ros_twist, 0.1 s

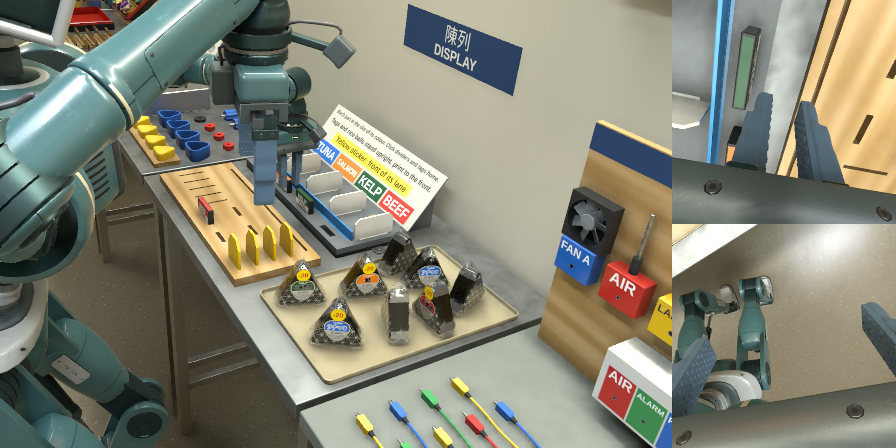R 325 -331 412, 0 0 -100, 0 -100 0, 110. L 484 260 95, 0 0 -100, -96 -26 0, 19. Base. Camera 229 -979 725, 24 83 -50, 97 -25 7

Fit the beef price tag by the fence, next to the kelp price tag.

right_twist: {linear: {x: 0.000, y: 0.000, z: 0.000}, angular: {x: 0.00, y: 0.00, z: 0.00}}
right_gripper: {position: 0.110}
left_twist: {linear: {x: -0.258, y: -0.007, z: -0.004}, angular: {x: 0.00, y: 0.00, z: 0.00}}
left_gripper: {position: 0.019}
cmd_vel: {linear: {x: 0.000, y: 0.000}, angular: {z: 0.00}}
